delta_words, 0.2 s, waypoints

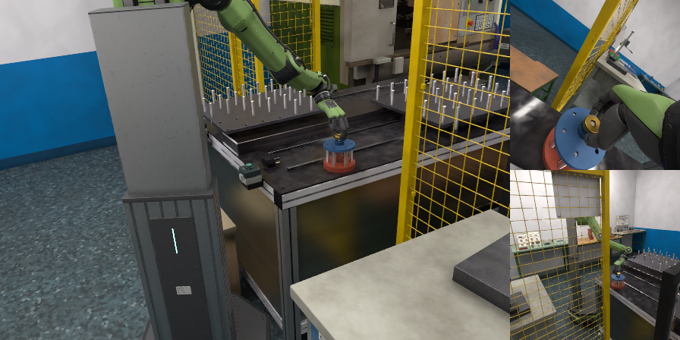R 269 618 1559, 6 99 -12, 41 -14 -90, 33, tips 15 24 124, 25 73 126, 6 71 125, -10 43 56. Base. Camera 747, -3 43 90, 100 7 0

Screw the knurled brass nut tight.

R right 3 up 1 near 2 tipaway 2 ccw 20 tipleft 1 open 3t500499500i500501500m500502500r500500499 B500500500
